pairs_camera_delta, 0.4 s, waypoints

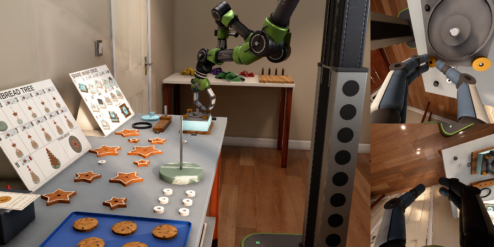R 192 -352 1949, -3 96 29, -34 26 -91, 27, tips 0 -23 145, 12 21 146, -12 21 146. L 103 -75 1759, 28 95 12, -89 21 40, 11, tips 0 15 145, 12 -13 147, -12 -13 147. Base. Camera 1302, 1 -97 -25

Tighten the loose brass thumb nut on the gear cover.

R: position x=+0 y=+0 z=+0 grip=+1 thumb thumb_x=+0 thumb_y=+0 thumb_z=+0 index index_x=+0 index_y=+0 index_z=+0 middle middle_x=+0 middle_y=+0 middle_z=+0 | L: position x=+1 y=-1 z=+3 rotation rx=+0.6 ry=+20.6 rz=+5.7 grip=-11 thumb thumb_x=+0 thumb_y=-10 thumb_z=-3 index index_x=+0 index_y=+7 index_z=-3 middle middle_x=+0 middle_y=+7 middle_z=-3 | base forward=+0 left=+0 turn_left=+0.0
